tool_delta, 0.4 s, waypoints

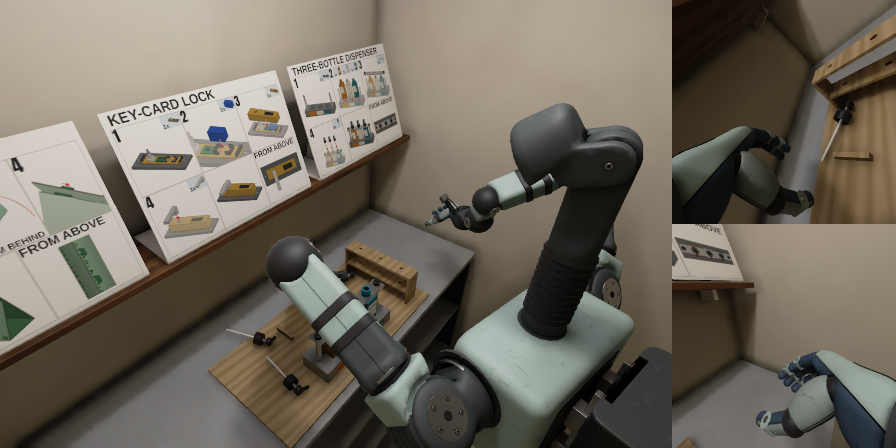R 281 637 967, -65 64 42, 54 -1 84, 46, tips 13 10 104, 17 69 105, 4 68 105, -10 69 102. L -78 748 834, -3 98 19, 17 20 -97, 52, tips 12 -7 104, 20 -72 105, 5 -71 105, -8 -34 55. Base. Camera 866, -1 56 83, 100 1 0

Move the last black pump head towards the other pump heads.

R500501500500500500499t500499500m500500500r500500500 L598432558503541463501t500501500i500500500m500500500r500500500 B500500500
